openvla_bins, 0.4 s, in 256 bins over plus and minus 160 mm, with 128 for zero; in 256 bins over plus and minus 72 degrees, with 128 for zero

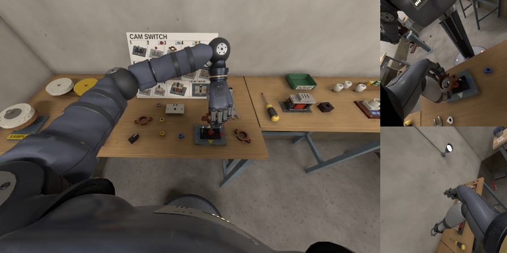R 505 -63 123, -20 -79 58, 98 -17 11, 96, tips 15 -12 123, 21 106 124, 4 106 125, -13 107 122, -28 104 102. L 85 -38 520, 0 56 83, -11 -83 55, 45, tips 15 -15 124, 21 -75 125, 4 -75 126, -13 -71 122, -27 -71 110. Head 14 56. Camera 1394, 0 -56 -83

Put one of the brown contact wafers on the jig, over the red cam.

128 128 128 128 128 128 255 128 128 128 128 128 128 128 128 128 128 128 128 128 128 128 129 141 135 128 135 138 79 128 126 128 128 129 128 128 128 128 128 128 128 128 128 128 128 128
